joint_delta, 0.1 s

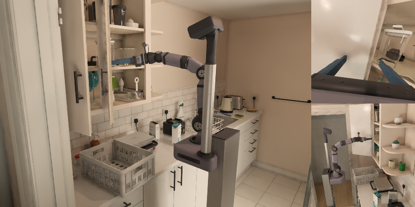R joints -11 -8 88 61 33 118, 549 231 743, 76 64 -12, 65 -76 3, 128. Torso joints 985. Camera -568 1097 782, 65 -73 -21, -74 -67 0

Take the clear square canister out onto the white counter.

R534529464506469503500
